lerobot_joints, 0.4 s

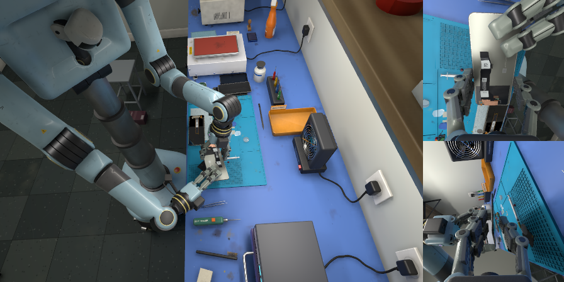R joints 33 -9 29 72 -76 -21, 492 79 99, -2 97 -26, -7 -26 -96, 20. L joints 15 -8 87 9 -105 -31, 440 128 94, -6 -27 -96, -56 -79 26, 66. Torso joints 596. Camera 749 -146 853, -40 35 -85, 74 67 -6
{"right_j1.pos": 33.4, "right_j2.pos": -8.9, "right_j3.pos": 28.8, "right_j4.pos": 71.6, "right_j5.pos": -76.3, "right_j6.pos": -21.3, "right_grip.pos": 19, "left_j1.pos": 15.0, "left_j2.pos": -7.7, "left_j3.pos": 87.4, "left_j4.pos": 8.6, "left_j5.pos": -105.1, "left_j6.pos": -30.7, "left_grip.pos": 64, "t1.pos": 595.7}

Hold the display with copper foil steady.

{"right_j1.pos": 33.5, "right_j2.pos": -8.9, "right_j3.pos": 28.5, "right_j4.pos": 71.7, "right_j5.pos": -76.3, "right_j6.pos": -21.4, "right_grip.pos": 16, "left_j1.pos": 15.0, "left_j2.pos": -7.7, "left_j3.pos": 87.5, "left_j4.pos": 8.6, "left_j5.pos": -105.1, "left_j6.pos": -30.7, "left_grip.pos": 57, "t1.pos": 595.7}
